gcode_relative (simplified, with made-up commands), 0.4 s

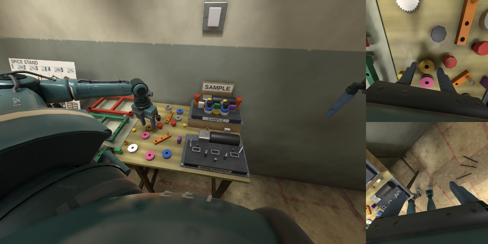R 547 -194 263, 0 0 -100, 0 -100 0, 110. L 354 448 32, 0 0 -100, 19 -98 0, 52. Base. Camera 96 48 479, 59 42 -69, 58 -81 0

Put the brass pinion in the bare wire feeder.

T2 G91 G1 X0.6 Y0.8 Z-15.0
